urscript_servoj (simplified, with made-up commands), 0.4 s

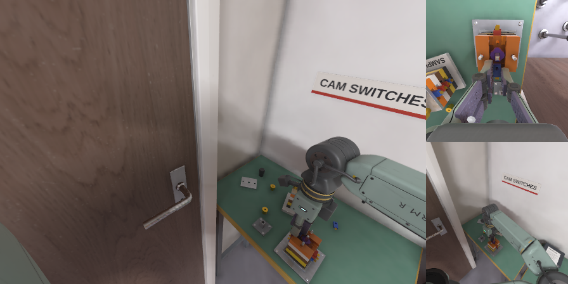R joints 69 108 -77 129 -68 88 -11, 581 -1 94, 0 0 -100, -96 29 0, 12. Torso joints 619. Base. Camera 231 48 549, 70 46 -55, 54 -84 0
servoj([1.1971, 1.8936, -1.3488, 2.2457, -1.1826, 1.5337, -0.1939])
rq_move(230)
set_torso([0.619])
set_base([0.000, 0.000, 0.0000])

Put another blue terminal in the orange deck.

servoj([1.1965, 1.8942, -1.3510, 2.2457, -1.1841, 1.5314, -0.1850])
rq_move(209)
set_base([0.000, 0.000, -0.0001])
